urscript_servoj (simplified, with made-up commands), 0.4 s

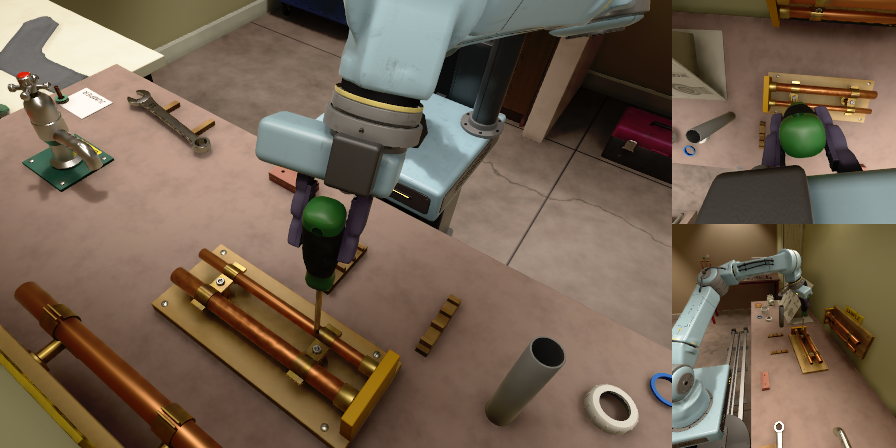R joints 107 -59 81 85 42 93 -62, 586 268 244, 42 7 -90, 28 -96 5, 31. Torso joints 449. Camera 783 394 530, -55 -37 -75, -59 81 3
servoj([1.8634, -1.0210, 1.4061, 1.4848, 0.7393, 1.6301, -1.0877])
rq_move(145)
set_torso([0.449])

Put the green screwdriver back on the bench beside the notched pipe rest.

servoj([1.7862, -1.0456, 1.4419, 1.4781, 0.5206, 1.6635, -1.1627])
rq_move(188)
